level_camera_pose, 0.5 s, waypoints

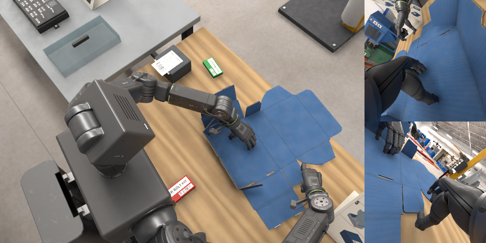R 387 1203 352, 2 96 29, 7 -30 95, 30, tips 13 10 91, 13 69 91, 5 37 63, -8 33 55, -18 33 50. L 176 1220 500, 1 100 0, -85 1 53, 68, tips 13 1 104, 18 -80 105, 4 -79 105, -10 -80 102, -23 -81 89. Base. Camera 2034, -4 90 44, 100 4 0
R597801338502596529507470595030t500500500i500500500m500500500r500500500l500500500 L544805375501600500415501553068t500500500i500500500m500500500r500500500l500500500 B500500500

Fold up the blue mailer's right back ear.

R597804338501595530506470595030i500499500m500500499 L544809375500600500415500552075t505500500m497486500
